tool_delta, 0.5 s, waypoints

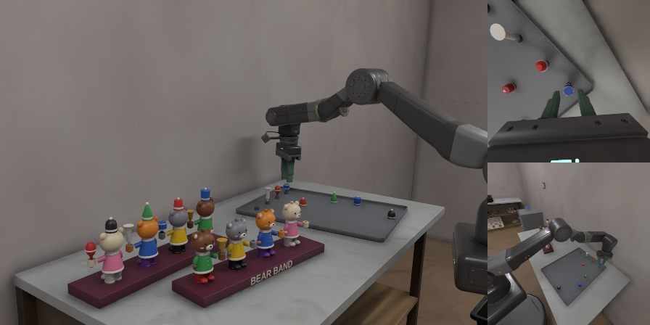R 163 393 1616, 0 100 0, -35 0 94, 34. Base. Camera 458, 0 21 98, 100 -2 0

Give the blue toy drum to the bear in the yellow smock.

R500500526 B500500500
